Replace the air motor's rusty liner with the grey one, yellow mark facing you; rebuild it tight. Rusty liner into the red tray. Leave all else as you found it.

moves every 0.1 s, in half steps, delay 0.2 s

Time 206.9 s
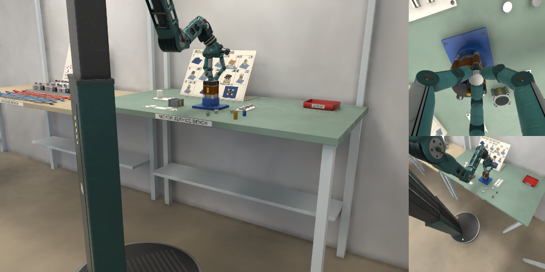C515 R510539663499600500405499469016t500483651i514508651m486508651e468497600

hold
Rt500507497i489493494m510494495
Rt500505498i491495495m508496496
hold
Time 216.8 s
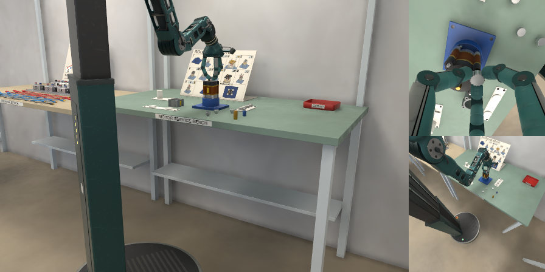C515 R511538663500600500428500430016t500484650i515508651m486508651e469500594

hold
R499500498
Rt500506498i490494495m510494495
R499500498500506500500t500502499i496498498m504498498
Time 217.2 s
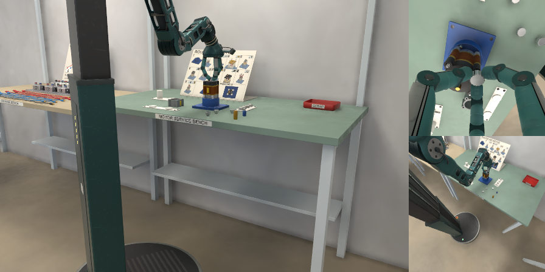C515 R511539663500600500428500430016t500484650i514508651m486508651e469500594

R499500498500518500500t500499500i501500500m499500500
R499502498498558501500i501501500
R497502499498598501500
R498498501500620500500
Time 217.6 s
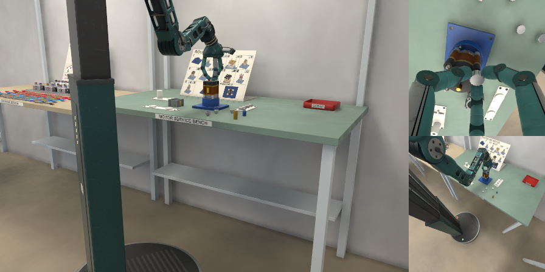C515 R511539662500600500422500437019t500483651i515509651m484509651e469500594

R501496502500626500500t500501499
R501496502500628500500
R501498502499618498500t500497501i500500501m498501501
R501500502497572499500t500496502i498499501
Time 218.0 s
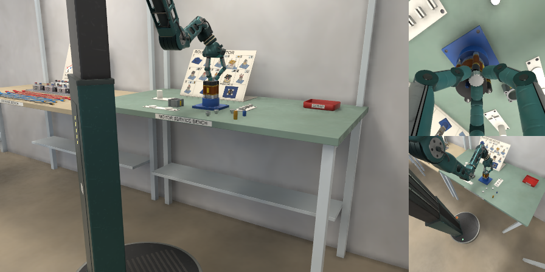C515 R510539662499600501401499517020t500482651i516509651m484509651e469495603

hold
R500502500500498500500t500504499i496498498m505497498
R500502500500484500500t500509496i490494494m511494495
R500502500501444502500t500512494i486492491m516491491
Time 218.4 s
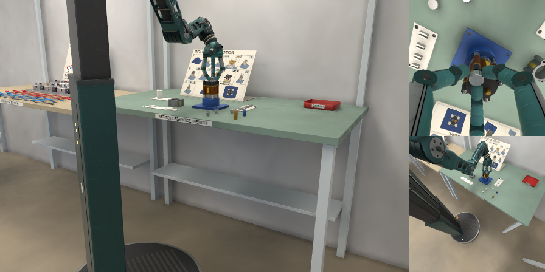C515 R510538662500600500417500556022t500479652i515509652m483510652e472488612

R500500500501402502500t500507497i489494494m512493494
R501498497500380500500
R501498497502374499500t500509496i488493493m512493493
R501500497502372499500t500510495
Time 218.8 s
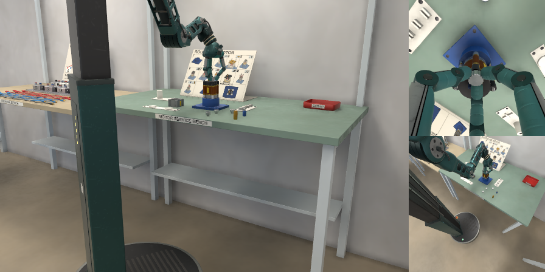C515 R510539663499600500403499523016t500482651i513508651m486508651e470493606

R502500499502382499500t500507497i491495495m510494495
R501500502502428499500t500503499i498499499m504498499
R501500502502486499500t500499500i501501500m499500500
R500500500500552500500i501501500
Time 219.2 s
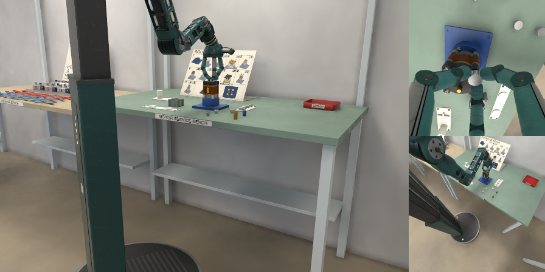C515 R510539662499600500424499435016t500482651i513507650m486508651e469499595

R500500500500598500500
R501498502500622500500
R501496502500626500500
R500498500498628501500
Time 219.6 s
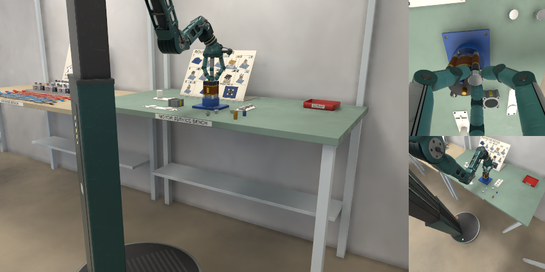C515 R510539662499600500404499472020t500480651i514508651m484509651e468498598

R500500500497618499500t500500501i503502502m498501501
R502500499497574499500t500498501i502501502m499501501
R502502499t500503499i496498498m505497498
R499502498498498501500t500509496i488493494m513493494
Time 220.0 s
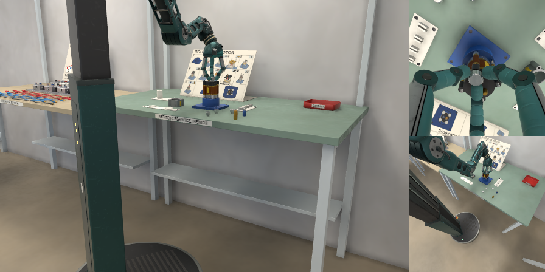C515 R510538663500600501411499546021t500480652i515509651m484509651e471490609

R499500498498484501500t500512495i485491492m515491492
R499498498500446500500
R499498498501404502500
R499498498500378500500
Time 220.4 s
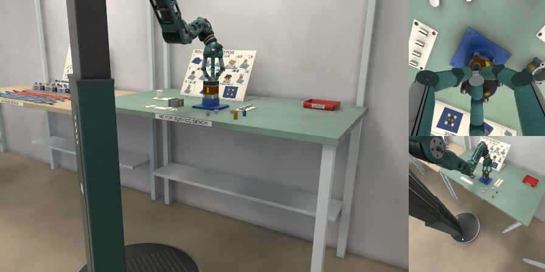C515 R510539663500600500415500553016t500483651i514508651m486508651e471489611

R501498497502372499500
R502498499502372499500i489493493
R502496499502380499500
R501494502502422499500
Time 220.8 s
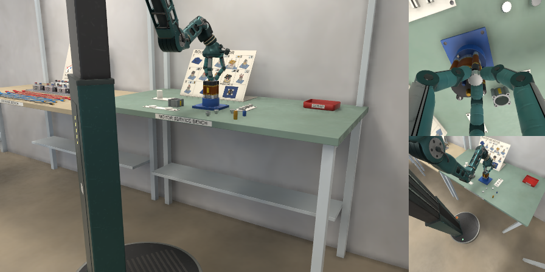C515 R510539662499600499405499469016t500482651i512507650m486508651e468497600

R500494500502468499500
R500492500
R500492500
hold
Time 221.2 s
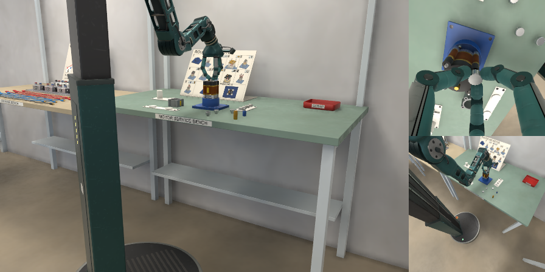C515 R510538662500600500428500430016t500482652i512507650m486508651e469500594

Rt500511495i490494495m513491493
hold
Ri491494495m513491492
R500500500m513491492
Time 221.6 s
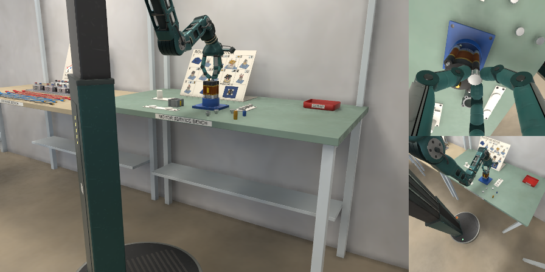C515 R510537662500600500428500430016t500482652i512507650m486508651e469500594

Rm513491492
R500498500i490494495m512491493
R501498502m512491493
Rt500511494m512491492
Rm512491492
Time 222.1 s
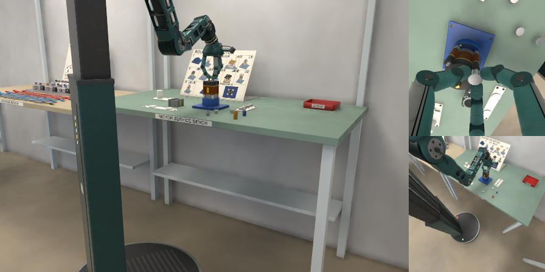C515 R510537662500600500428500430016t500482652i512507650m486508651e469500594

Rm512490492
Rm512490493
R499492498500502500500i491493495m512490493
R501480496500508500500i491493495m512490493
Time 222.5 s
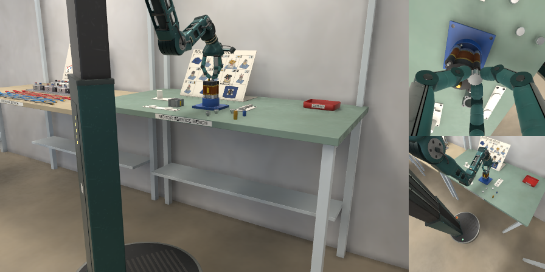C515 R511537663500600500428500430016t500482651i512507651m486508651e469499595

R509474476500518500500i491493495m512490493
R521480442500528500500i491493495m512490493
R532492407500536500500i491493495m512490493
R538498386498542501500i491493495m512489493
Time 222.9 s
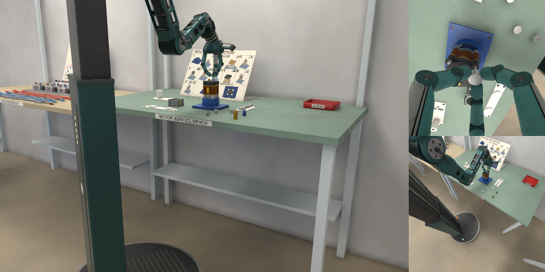C515 R511534661500600500424500435016t500482651i512507651m486508651e469499595

R542512379498548501500i491493495m512489493
R540532381498556501500i491493495m512489492
R533564398498560501500i491493495m512489492
R526592426498560501500i491493495m512489492
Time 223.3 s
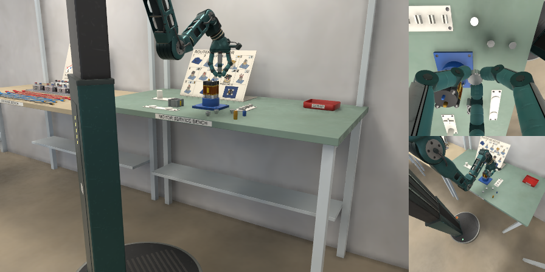C515 R517533643500600501411500455016t500482651i512507651m486508651e468504584

R518614454497556499500i491493495m511489492
R509622476497552499500i491493495m511489492
R503610491499546498500i491493495m511489492
R500586500499536498500i491493495m511489493
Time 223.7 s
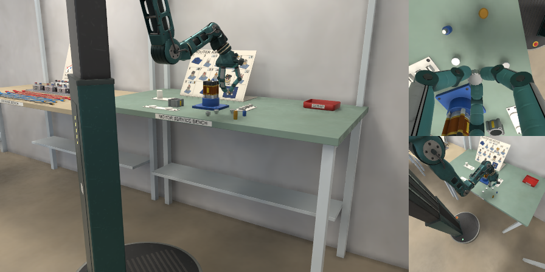C515 R524550624499600500400499500016t500482651i512507651m486508651e465507575

R501558502499522498500i491493495m511489493
R500536500499510498500i491493495m511489493
R500520500t500506498i496496498m506494497
R500510500t500499500i499500500m501500500
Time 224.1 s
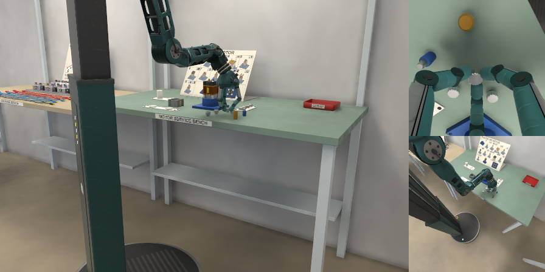C515 R525568622499600500403499524016t500482651i512507651m486508651e465506577

Ri501500500m499500500
Rt500499500i501501500m499501500
Rt500499500i502501500m498501500
Rt500498500i503501500
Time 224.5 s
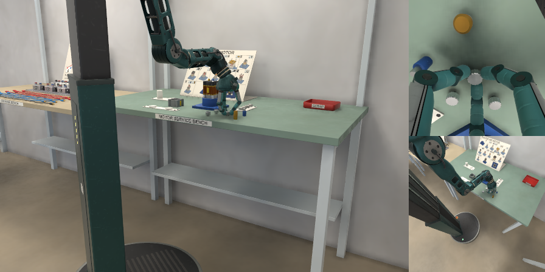C515 R525572622500600500404500527019t500480652i513508651m485509652e466506577

Rt500494500i507504500m495503500
Rt500495500i507504501m495503500
Rm495503500
R500498500t500499501i504502501m497502501
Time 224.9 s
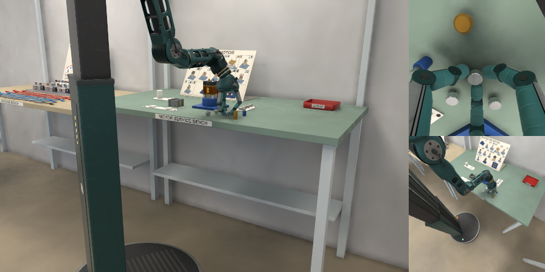C515 R525572622500600500404500527025t500477652i517510651m482510652e466506577

R500492500t500494501i507504501m493504501
R500484500500498500500t500488501i511506501m489506501
R500470500500496500500t500484500i514508500m486508500
R500452500500492500500t500483500i516509500m485509500
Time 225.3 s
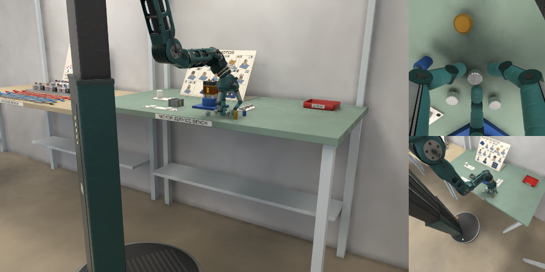C515 R525571622500600500404500527038t500472652i523514652m477514652e466506577

R498430501500488500500
R497414505501486502500
R494406515501484502500
R494406525500482500500
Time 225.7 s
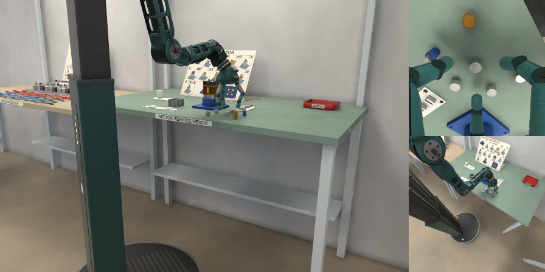C515 R525562623500600500402500521077t500453653i540523653m460523653e465507576

R487412544500478500500
R484422560498478501500
R479440575499478503500
R474454587501478502500
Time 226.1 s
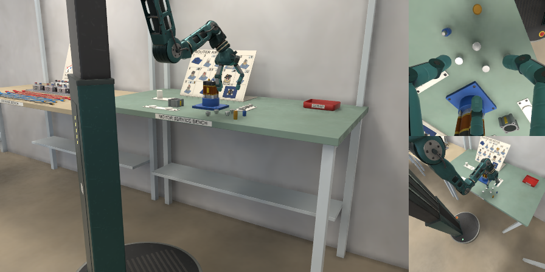C515 R523543627500600501400500509081t500451653i543525653m458524653e467505579

R472472594500480500500
R471484596500482500500
R471494596500484500500
R472498594503484501500
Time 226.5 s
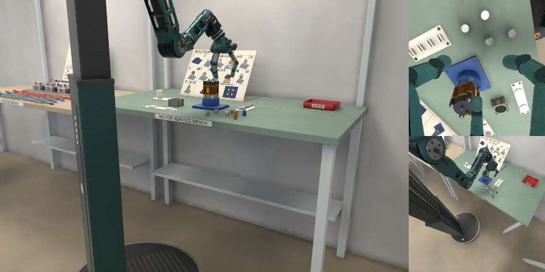C515 R519533642500600500400500495081t500451653i543525653m458524653e470501591

R475500584503486501500
R479500570502490499500
R485500549500492500500
R491500530
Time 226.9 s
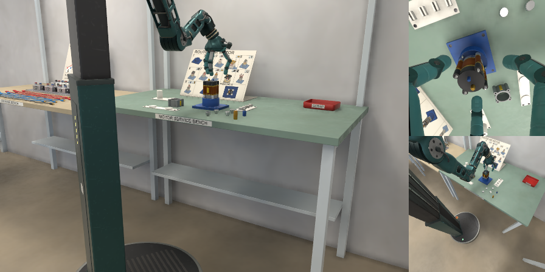C515 R512532663500600500402500482081t500451653i543525653m458524653e470495603

R496500514
R498498507502500499500
hold
hold
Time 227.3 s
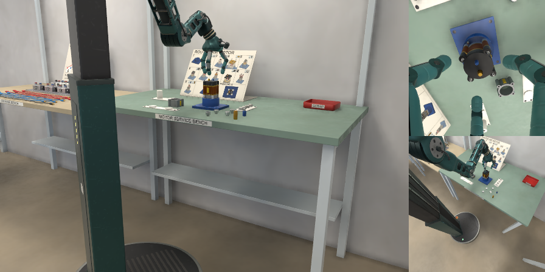C515 R510532671500600499402499479081t500451653i543525653m458524653e470491608

R499512498500498500500
R500526500
R502544499500498500500
R502552499
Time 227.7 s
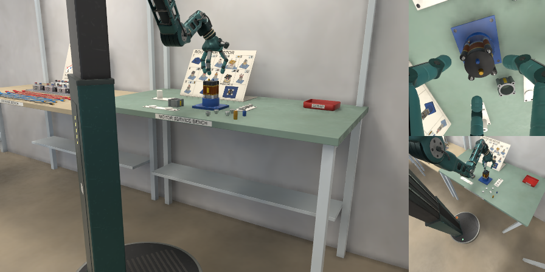C515 R510532671500600500402500478081t500451653i543525653m458524653e470492608

R499546498
R500530500t500503500i498499500m502499500
R500516500t500509500i493496500m507496500
R500508500t500512500i490494500m511494500
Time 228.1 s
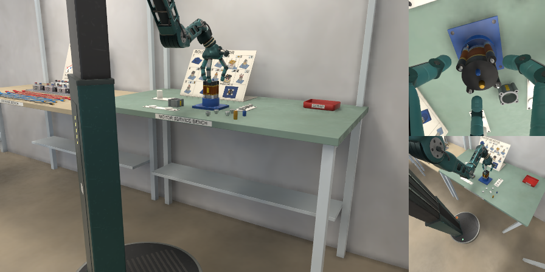C515 R510541671500600500403500477081t500451653i543525653m458524653e469493606

Rt500512500i489494500m511494500
Rt500504500i490494500m510495500
Rt500506498i494497498m507496498
Rt500514495i487493495m514492494
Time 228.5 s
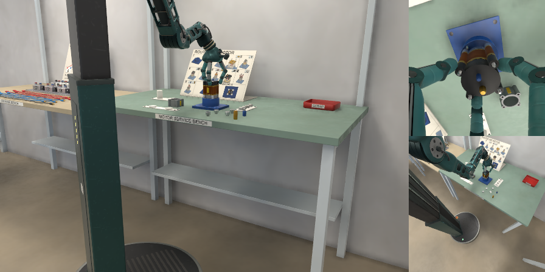C515 R510544671500600500403500477063t500461653i534520653m466520653e469493606

Rt500520493i482489492m520488491
Rt500519494i483490493m519489492
Rm518489493
Rt500518495i484490494m518489493
R500496500i484490494m518488493
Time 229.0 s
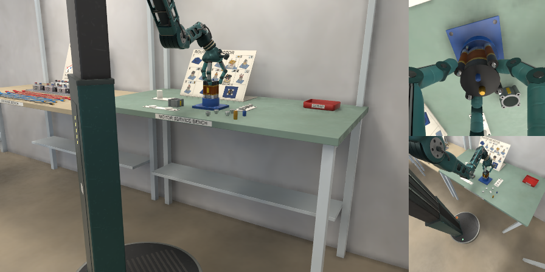C515 R510544671500600500403500477058t500461652i532518652m468518652e469493606

R500488500i484490494m517488493
R500476500i484490494m517488493
R500466500i485489494m517488493
R499460498i485489494m517488493
R494456487i485489494m517487493
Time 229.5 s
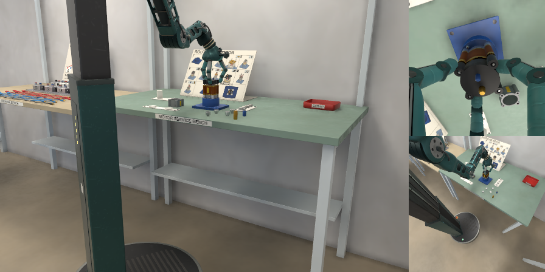C515 R510542671500600500403500477058t500461652i531518652m468518652e469493606

R484456470i485489494m517487493
R464470436500502500500i485489494m517487493
R446490406i485489494m517487493
R437518388498504501500i485488494m516486493
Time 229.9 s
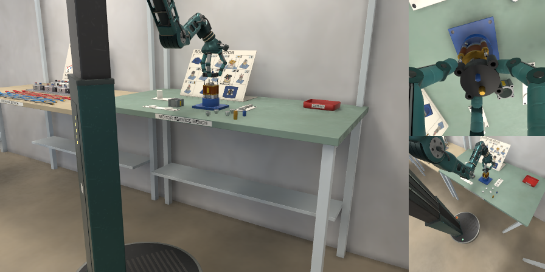C515 R509535670500600500403500477058t500461652i532518652m468518652e469494605

R440540389498504501500i485488494m516486493
R452576413498506501500i485488494m516486493
R468608441i485488494m516486493
R484626470498504501500i486488494m516486493
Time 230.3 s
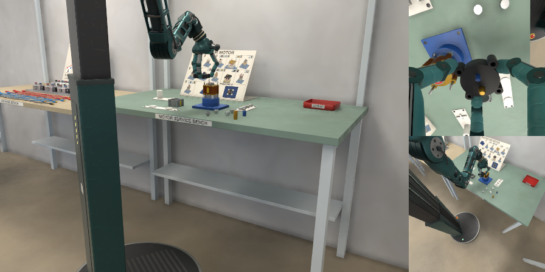C515 R497535648500600501402501480058t500461652i531518652m468518652e460504587

R491626486498504501500i486488494m516485493
R497604497500504500500i486488494m516485493
R499578498i486487494m515485493
R500548500i486487494m515485493
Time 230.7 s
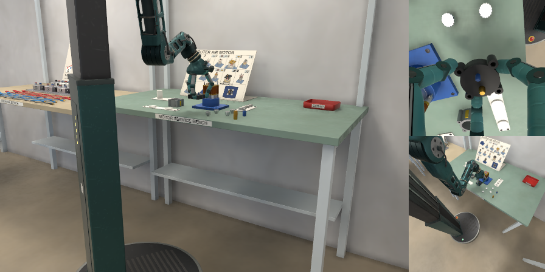C515 R493556640500600500402500482058t500461652i532518652m468518652e456508575

R499528498t500514496i489490496m512489495
R500512500t500505499i496497499m504496499
R500506500t500499500i501500500m499500500
Rt500499500i501501500
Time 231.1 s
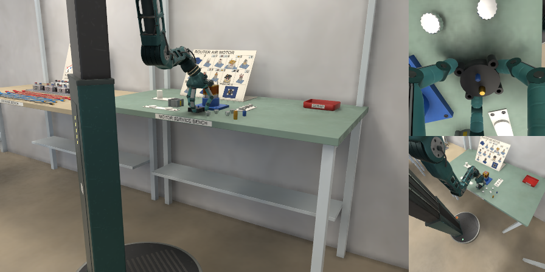C515 R493571640500600500401500484058t500461652i532518652m468518652e455508574

R500500500t500499500i501501500m499501500
Rt500499500i502501500m498501500
Rt500496500i505503500m495503500
Rt500496500
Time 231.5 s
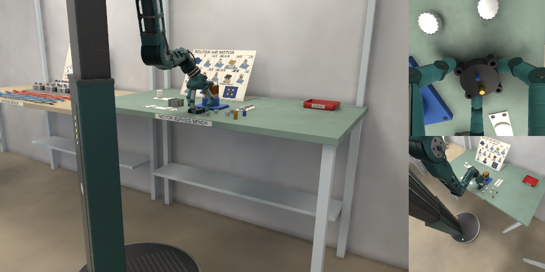C515 R493572640500600500401500484063t500458653i533519652m466520652e455508574

Rt500498499
R500498500t500500499
R500492500t500496500i505503500m495503500
R500482500t500495500i506503500m495503500
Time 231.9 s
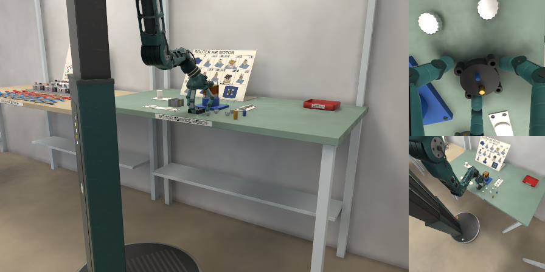C515 R493572640500600500401500484072t500455652i538522652m462522652e455508574

R500460500
R500434500500498500500t500498500
R504410507
R510392516501496502500
